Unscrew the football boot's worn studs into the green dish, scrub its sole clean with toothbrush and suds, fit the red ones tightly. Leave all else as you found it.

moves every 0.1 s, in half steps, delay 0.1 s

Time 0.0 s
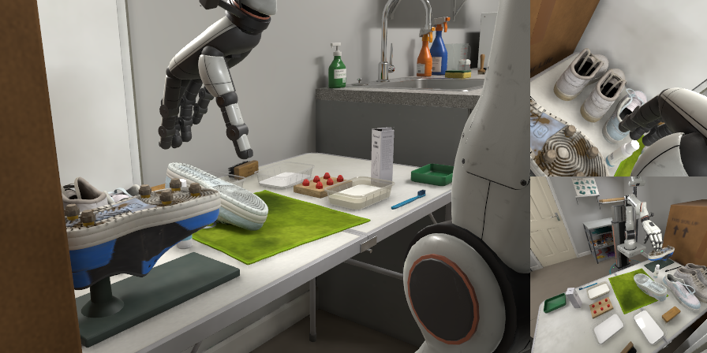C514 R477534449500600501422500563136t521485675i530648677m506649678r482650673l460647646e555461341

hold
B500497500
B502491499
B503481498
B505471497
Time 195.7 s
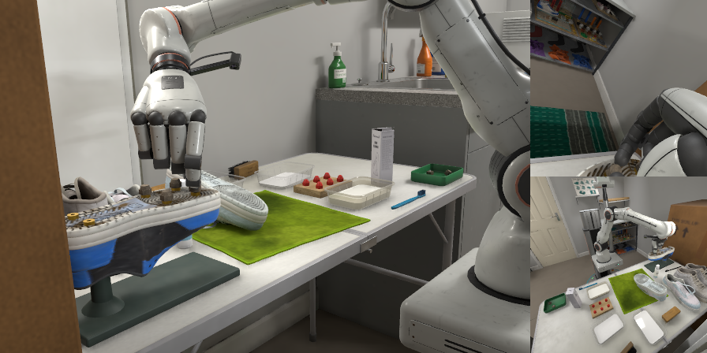C514 R472551443502599489509489401003t524549654i526581657m509564589r486561580l469559572e558474454

R505492503501588503500t500497500i500503500
R505494503500592504500t500496500i499506500m500498507r500500504l500499502
R505496503501590505500t500498500m500499508r500499506l501497508
R505496503502584504500m500500508r500498505l501498505
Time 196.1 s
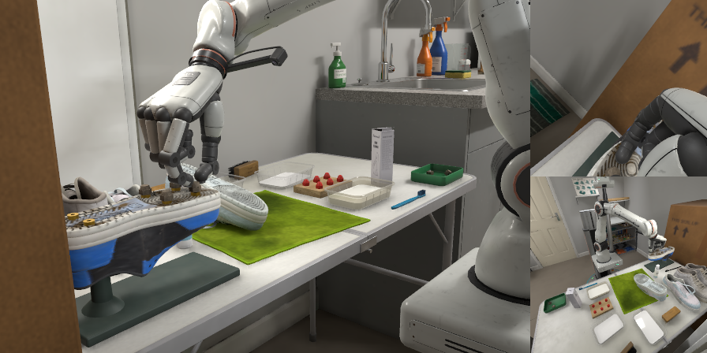C514 R472550444495599490448489416008t524545654i525586657m509563593r486561582l469558574e579464450

R506496501502580504500m500500508r500497509l502497505
R506496501502568504500m500500503l501498504
R506496501502558504500m500500503r500498505
R503496502502550504500m500500503r500500503l500500502
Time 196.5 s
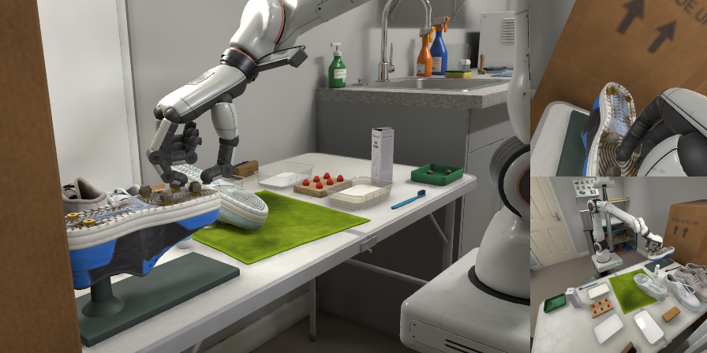C514 R472550444491599494411489456009t524545654i525588657m509563601r486558592l470554581e599460443

R503496499502546504500m500499504r500500502l500501502
R503496499503540502500
R502496501503534502500l500501502
R502498501503532502500
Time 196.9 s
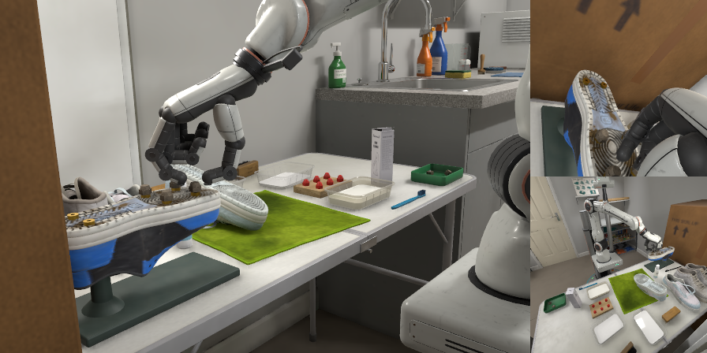C514 R472550444489599498401489487009t524545654i525588657m509562605r486557594l470555584e609460441

R503498499502530501500m500500501
R503498499502528501500
R502496501502528501500
R502498501502530501500
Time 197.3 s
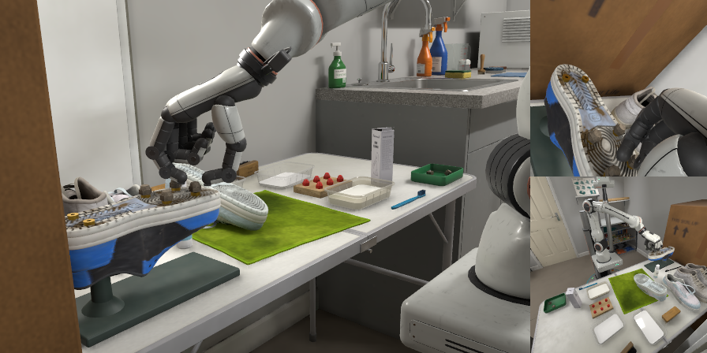C514 R473550444488599501401488509009t524545654i525588657m509562605r486557594l469556585e612461441

R503498499502534501500
R503498499503538499500
R502498501503544499500
R502498501503554499500
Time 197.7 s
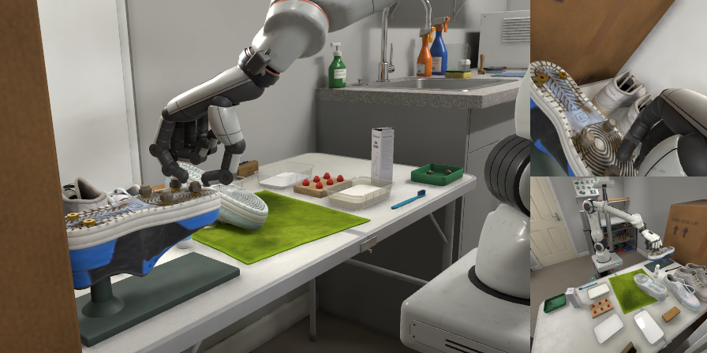C514 R473549444489599505409488540009t524545654i525588657m509562605r486557594l469556585e611460442

R503498499502568501500
R501498498502578501500
R501500498501582498500
R502500497502584497500
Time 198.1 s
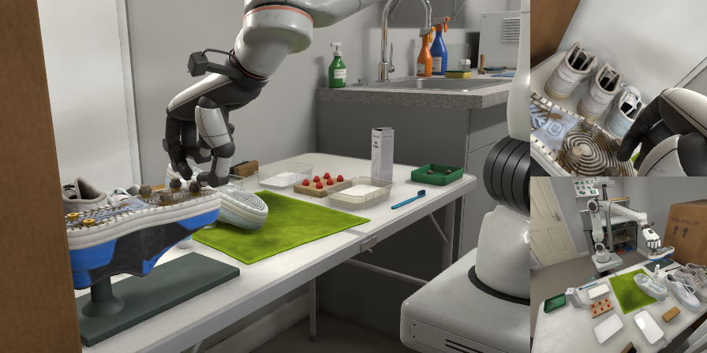C514 R473549445491599509438487577009t524545654i525588657m509562605r486557594l469556585e602460441

R502504497502586497500
R502508497502590497500
R502510497500588496500
R500512496499580497500
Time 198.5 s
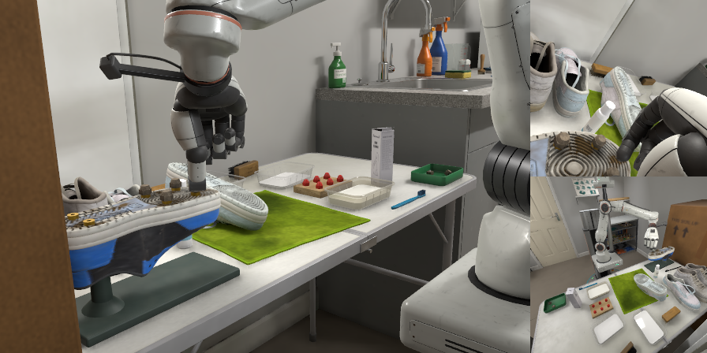C514 R474549444498599513498487599009t524545654i525588657m509562605r486557594l469556585e580464434

R502510497499550497500
hold
hold
R503500499498500499500
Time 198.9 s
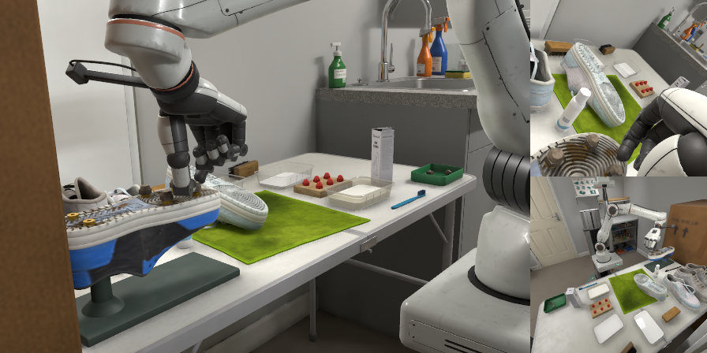C514 R474551444502599513527487595009t524545654i525588657m509562605r486557594l469556585e565470430

hold
R502498501t500502500i500497499
Rt500505500i500494499
hold
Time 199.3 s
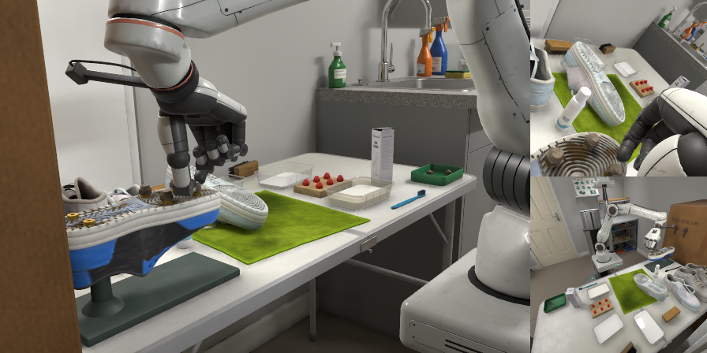C514 R474551444503599512527487595007t524546654i525587657m509562605r486557594l469556585e565470430

Rt500503500i500495500
Rt500498500i500496500
Ri500495500
Rt501502499i501498499m499500499r500500499l501500499
Rt501506498i501495497m500500496r500500496l501500496
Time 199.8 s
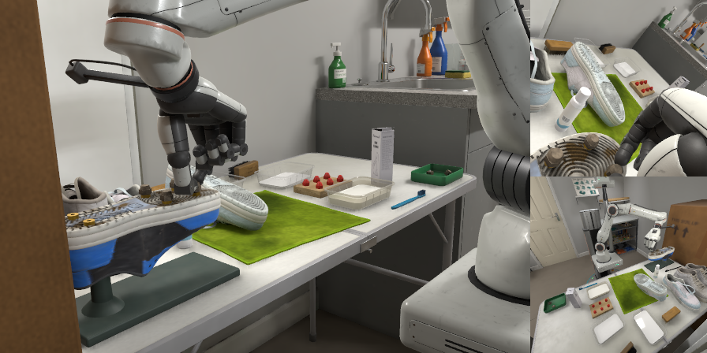C514 R474551444503599512527487595003t524547655i526581657m509562605r486557594l469556585e565470430

Rt501509496i501493495m500499495r500500496
Rm500500495r500500496l501501496
R502500501500498500500t501510496i502491495m500500495r500500496l501501496
R502498501500474500500t501509497m500500496r500500496
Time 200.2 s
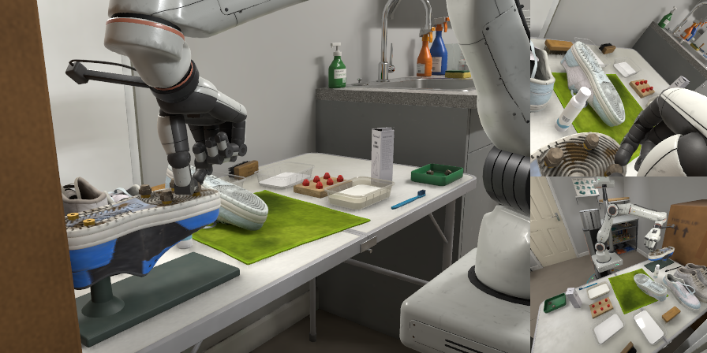C514 R474551444503599512527488595002t524548654i526582657m509561599r486557589l470556580e565470430

R502498504500444500500m500500496r500501496l500501497
R502498504500424500500m500500496r499501496l500501497
R502498504500414500500m500500496r499501496l500501497
R501500505500414500500m500501496r499501496l500501497
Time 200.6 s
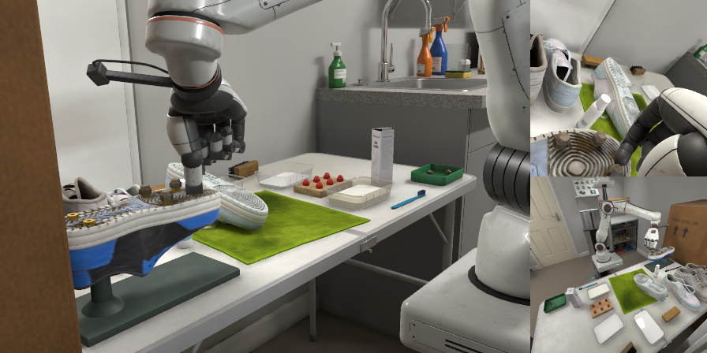C514 R474551444499599513491487599002t524549654i526582657m509562594r486558584l470558576e578465433

R501500505499412502500
R501500505499414502500m500502498r500502498l500501498
R501500505499416502500
R501500503499426502500
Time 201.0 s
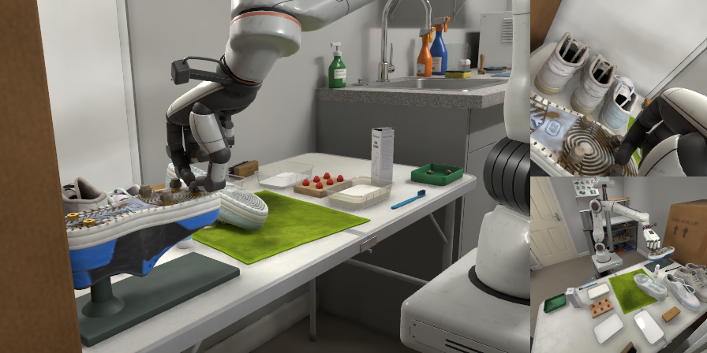C514 R473551444492599509427488568003t524549654i526582657m509563590r486559580l469559572e604460441

R501502503499436502500m500501499r500502499
R501500503499448502500
R501500503499458502500
R502500501499466502500
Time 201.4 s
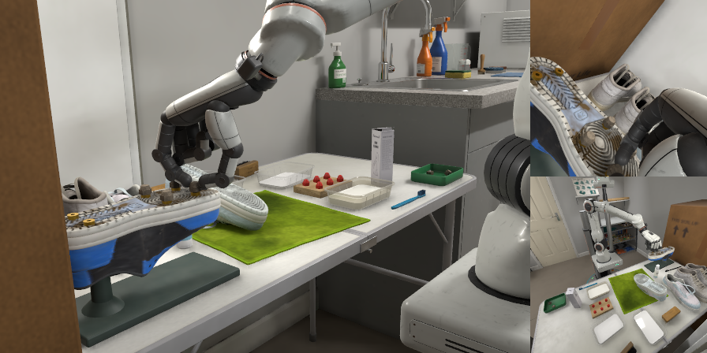C514 R473551444490599505406489532003t523549654i526582657m509564589r486561579l469559572e611460442

R502500501499470502500
R501500503499472502500
R501502503497474501500
R502502501497474501500
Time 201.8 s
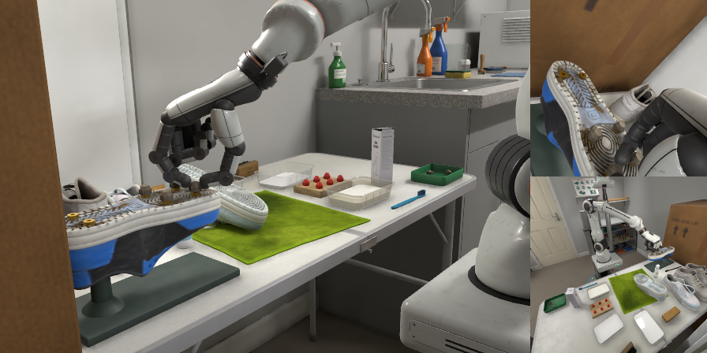C514 R472551445488599502401488506003t523549654i526582657m509565589r486561579l469559572e611460441

R502500501500474500500
R502500501500472500500
R500500500497468501500
R500500500497464501500
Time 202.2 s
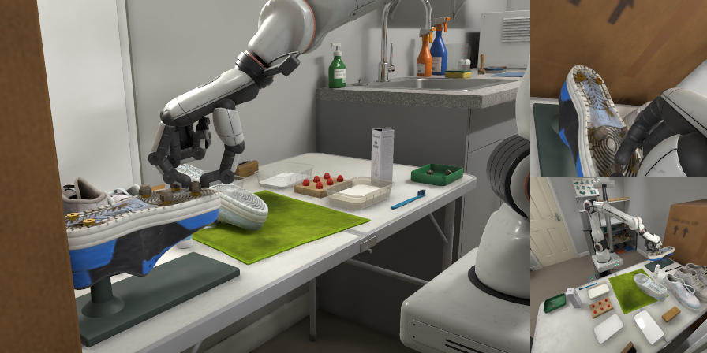C514 R472551445488599500401488489003t524549654i526582657m509565589r486561579l469559572e610460441

R500500500500460500500
R500500500500454500500
R500500500497446501500t503509496
R500500500497436501500
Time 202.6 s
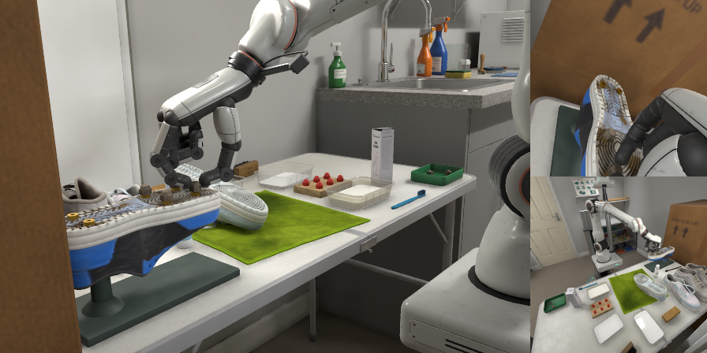C514 R472551444489599497409489460003t523549655i526582657m509565589r486561579l469559572e603460442

R498500499498428499500
R499500497499420497500
R499500497499414497500
R502500497497410498500
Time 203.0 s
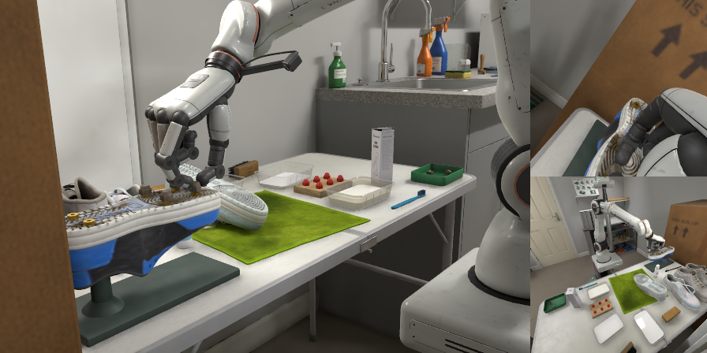C514 R472551444492599492443489419003t525549655i526582657m509565589r486561579l469559572e585462448

R502500497498410496500
R502500497499416497500
R502500497500428496500
R503500499500456496500
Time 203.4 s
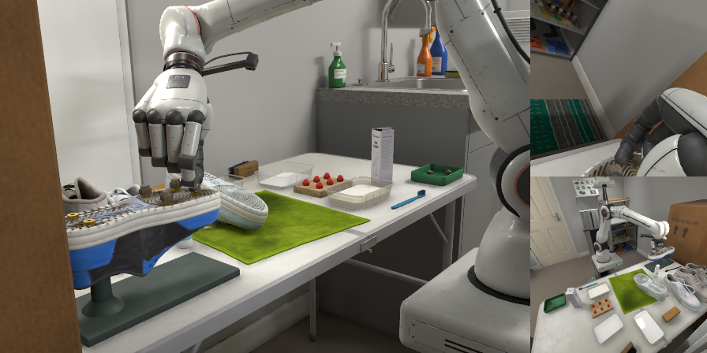C514 R472551443499599489505489401003t525549655i526582657m509565589r486561579l469559572e563471454

R503500499
hold
hold
R504498500t500506498i501494498
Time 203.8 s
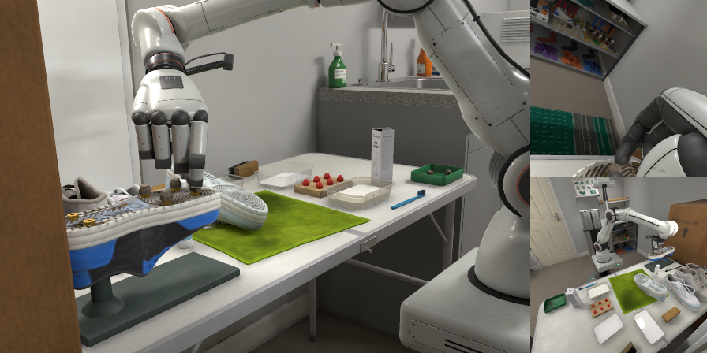C514 R472551443503599489524488404003t525548654i526582657m509565589r486561579l469559572e556476454

R504496500501504498500t500501500i500499500
R504492500500528500500t500499500i500501500
R503488502500558500500t500498500i500502500
R505488503502578501500t501498500i500503500
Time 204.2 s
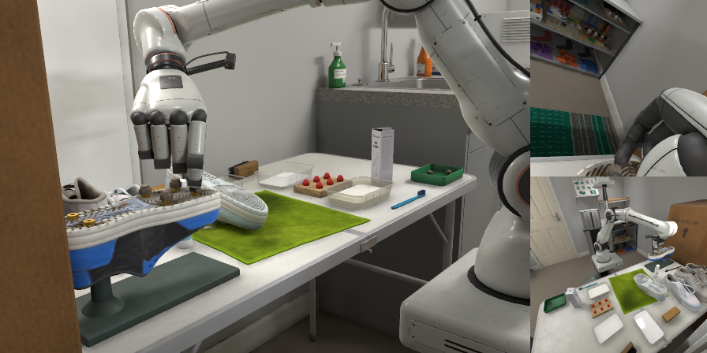C514 R472550443502599488510488401004t525547655i526582657m509565589r486561579l469559572e562472454

R505494503502588501500t500496500i499506500m500499503r500499502l500499502
R505496503502590504500t499499500m500498509r500496505l501498505
R504496505502592504500m500497511r500497509l502496506
R507496504501584505500m500499510r500500506l501498507
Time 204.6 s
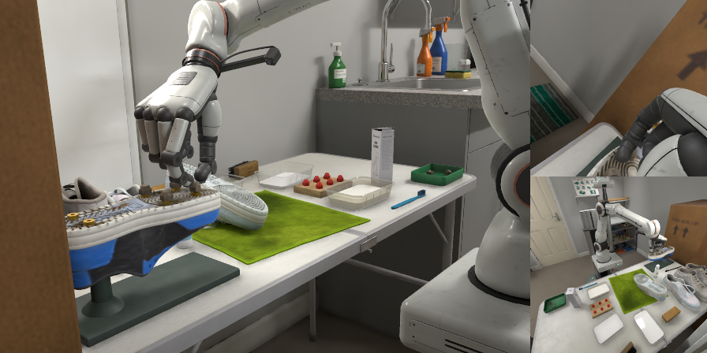C514 R472550443497599490455489411009t525545655i525588657m509563593r486559582l469558574e579464450

R507498504501578505500m500500503r500499504
R506498501504568505500m500500503r500500503l500500505
R504496500505560503500i500499499m500500503r500500503l500500503
R504496500503552502500r500500503l500500502
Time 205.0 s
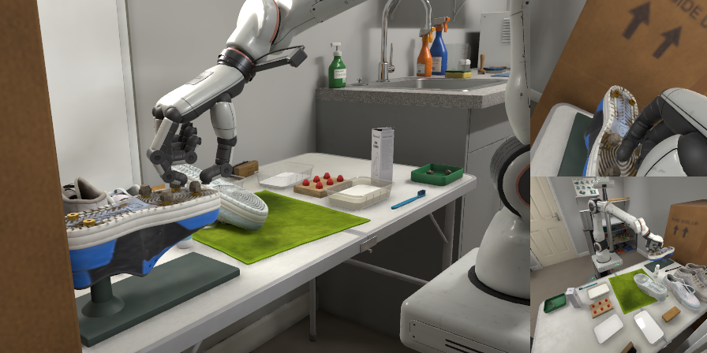C514 R472550444491599494411489455008t524545655i525589657m509561603r486558590l470556583e602460442

R503496502502546504500m500501502r500500503l501500501
R503496502502540504500r500499502
R502496501503536502500
R502498501503532502500
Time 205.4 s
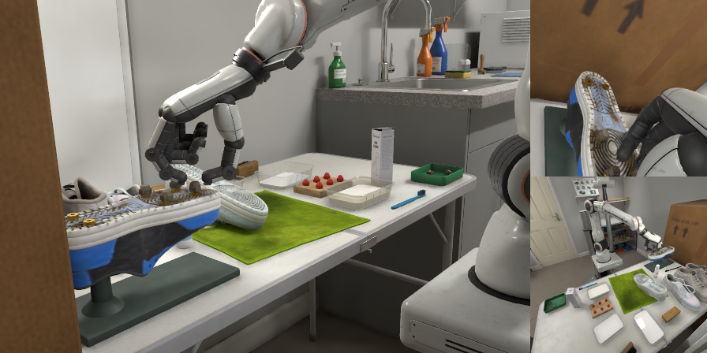C514 R473550445489599498401489487008t524545655i525588656m509562605r486557593l470556584e610460441

R502498501502530501500
R503496499502528501500
R503496499502528501500
R503498499502530501500
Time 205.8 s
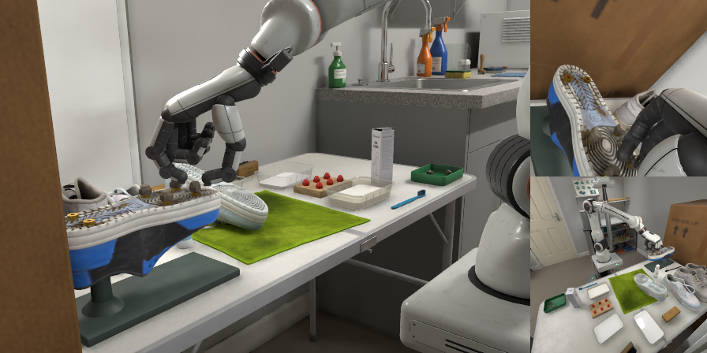C514 R473549444488599501401488509008t524545655i525588656m509562605r486557593l470556584e613461441

R502498501502532501500
R502498501503538499500
R502498501503544499500
R500498500502552501500
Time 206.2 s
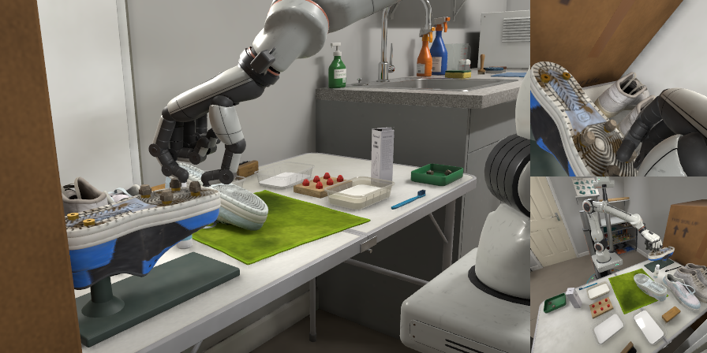C514 R473549445489599504407488536008t524545655i525588656m509562605r486557593l470556584e611460442

R501498498502566501500
R501498498503576499500
R501498498503582499500
R502500497501582498500
